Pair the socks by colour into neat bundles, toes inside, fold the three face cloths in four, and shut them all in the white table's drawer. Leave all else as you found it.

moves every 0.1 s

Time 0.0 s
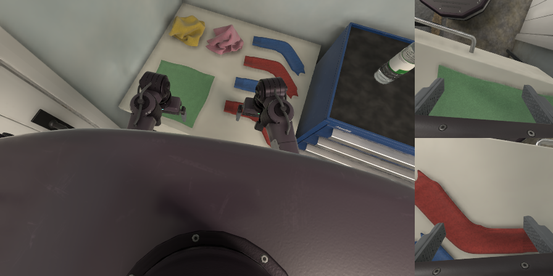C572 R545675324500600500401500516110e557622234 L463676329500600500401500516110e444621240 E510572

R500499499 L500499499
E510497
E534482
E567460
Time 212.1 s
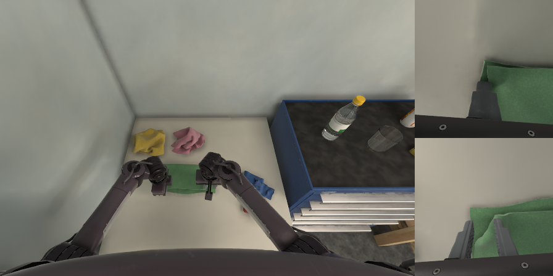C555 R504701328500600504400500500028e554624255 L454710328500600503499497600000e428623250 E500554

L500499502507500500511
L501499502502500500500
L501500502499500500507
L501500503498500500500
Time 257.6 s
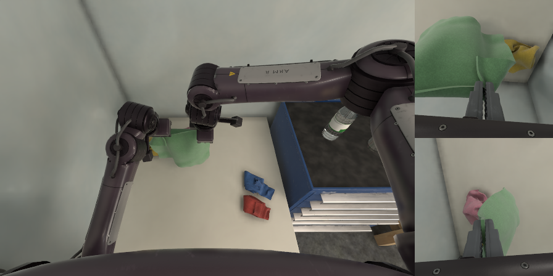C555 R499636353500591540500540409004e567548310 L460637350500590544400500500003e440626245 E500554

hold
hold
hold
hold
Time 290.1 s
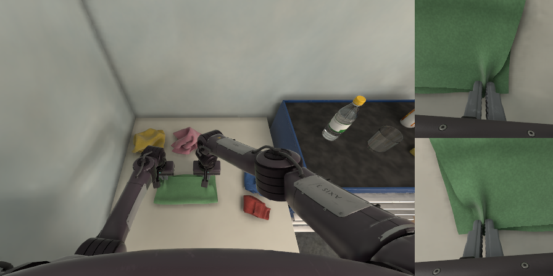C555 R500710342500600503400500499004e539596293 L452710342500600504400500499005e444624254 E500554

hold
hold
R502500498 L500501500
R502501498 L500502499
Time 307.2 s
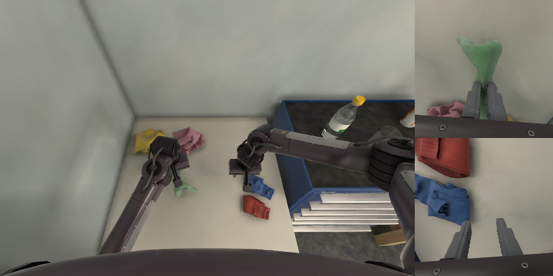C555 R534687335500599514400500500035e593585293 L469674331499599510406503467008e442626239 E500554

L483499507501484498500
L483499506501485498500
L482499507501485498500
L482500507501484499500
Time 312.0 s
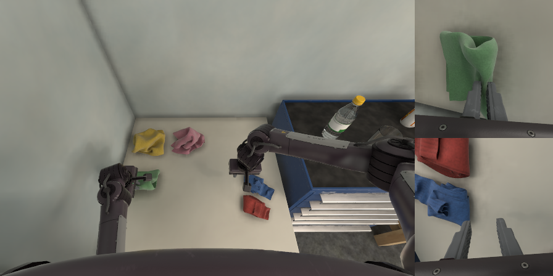C555 R534687335500599514400500500035e593585293 L428695326499597524500524403008e454626228 E500554

hold
hold
hold
hold
hold
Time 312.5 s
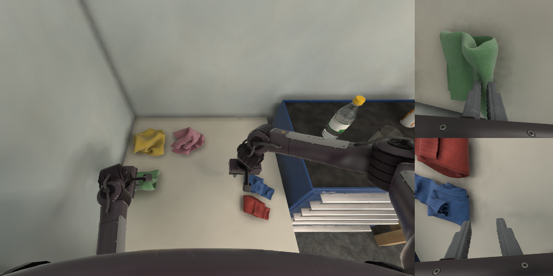C555 R534687335500599514400500500035e593585293 L428695326499597524500524403008e454625227 E500554

Le493501501
L500500499e489501499
L500501498e490501498
L500505492502500500500e498499493
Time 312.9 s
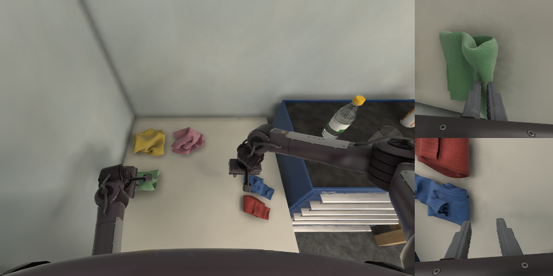C555 R534687335500599514400500500035e593585293 L428695326499597524500524403008e451626226 E500554

L500509485504500500500e505497486
L500511481505500499500e508496484
L500511480505500500500e508496484
L500510481504500500500
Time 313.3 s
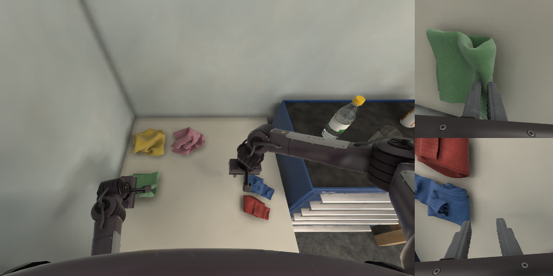C555 R534687335500599514400500500035e593585293 L428700319499596529500530404008e454624219 E500554

L500510481504500500500
L500510481504500500500e501495483
L499509480505500500500e494495481
L499508480505500500500e496494482
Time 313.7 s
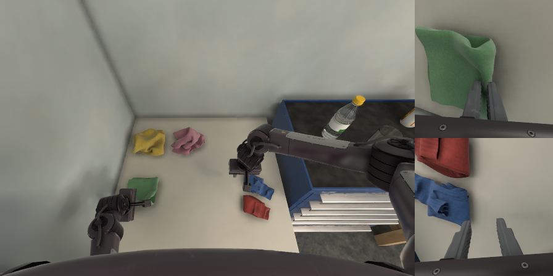C555 R534687335500599514400500500035e593585293 L428705310499594535500535406008e455622210 E500554

L500508479505500500500e501494484
L500508480505500500500e497493483
L500507481504500500500e491493483
L500504487e493496489
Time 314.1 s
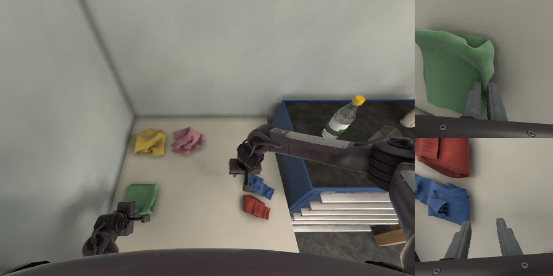C555 R534687335500599514400500500035e593585293 L428708302499591541500541409008e453618202 E500554

Le497499497
hold
hold
hold
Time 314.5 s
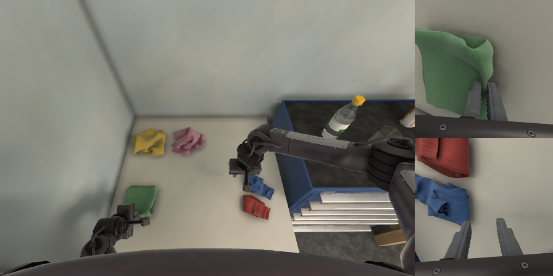C555 R534687335500599514400500500035e593585293 L428708301499591542500542409008e453618201 E500554

L500500498500500500505
L500500496
L500500496500500500512
L500499496
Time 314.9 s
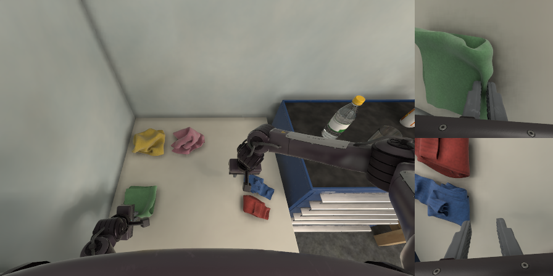C555 R534687335500599514400500500035e593585293 L428708300499591542500542409008e453617201 E500554

L500499495500500500514
L500499494
L500498494499500500500
L500498494498500500500
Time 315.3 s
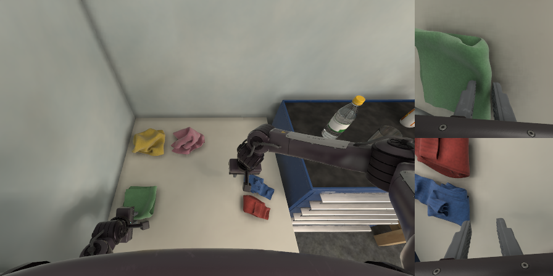C555 R534687335500599514400500500035e593585293 L428708298499591541500541409022e454617199 E500554

L500497493498500500500
L500497492
L500497491498500500503
L500497490
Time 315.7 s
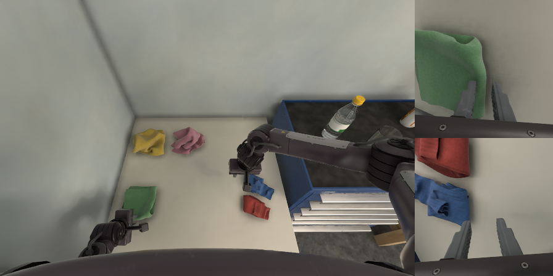C555 R534687335500599514400500500035e593585293 L428707295499592538500538408022e454615197 E500554

L500496490499500500500
L499498493499500500500
hold
hold
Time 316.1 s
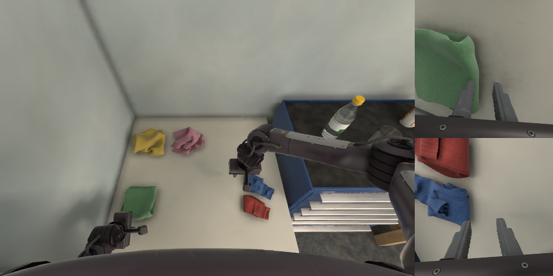C555 R534687335500599514400500500035e593585293 L428706293499593537500537407025e455614196 E500554

hold
L500499499
hold
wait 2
L504486501496505502500
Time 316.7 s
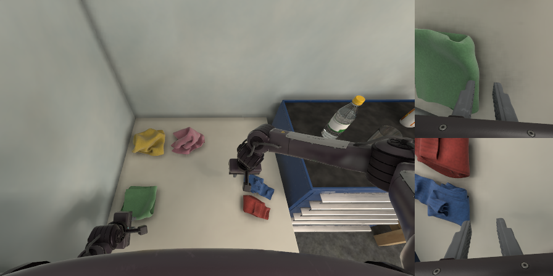C555 R534687335500599514400500500035e593585293 L428705292499593536499536407025e455614196 E500554

L508472502492511503504
L510470503490514504500
L510475505490514504505
L510483507493514504500
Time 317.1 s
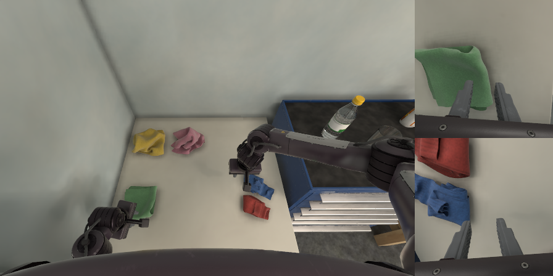C555 R534687335500599514400500500035e593585293 L432693295499597523478523405030e450615196 E500554

L510491508495516504500
L511496510497516503500
L512497513498517502500
L512497515499517503500
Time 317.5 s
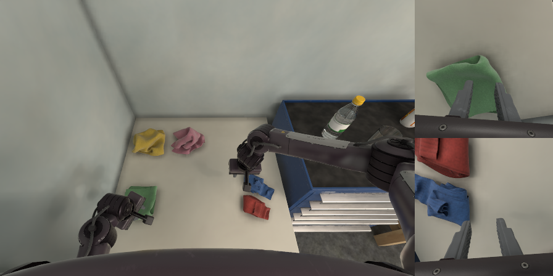C555 R534687335500599514400500500035e593585293 L437692300500598519453517413030e443618201 E500554

L512497516499517503500
L512498517499516503500
L513498520499516502500
L513498522499517502500
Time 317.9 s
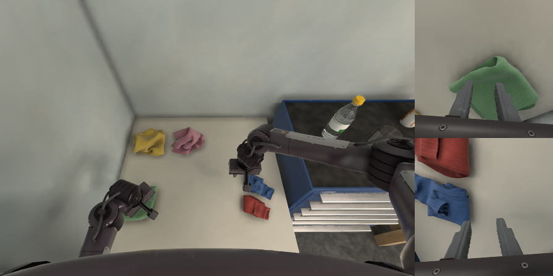C555 R534687335500599514400500500035e593585293 L443691309500599517432513427030e438621209 E500554

L514498524499517503500
L514499525499517503500
L514499526499517502500
L515498528499516502500
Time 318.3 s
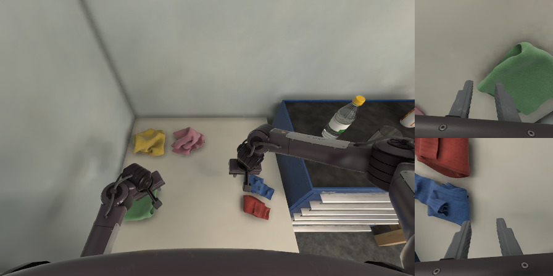C555 R534687335500599514400500500035e593585293 L449691320500599515415508448030e436625222 E500554

L515498529500516503500
L515499531500517503500
L515499533499517503500
L516499535499517503500
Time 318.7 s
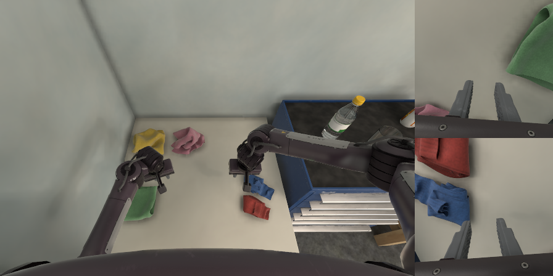C555 R534687335500599514400500500035e593585293 L456691335499599514404503471030e435626239 E500554

L515499533499515502500e502495545
L509498520500509501500
L503498505
hold
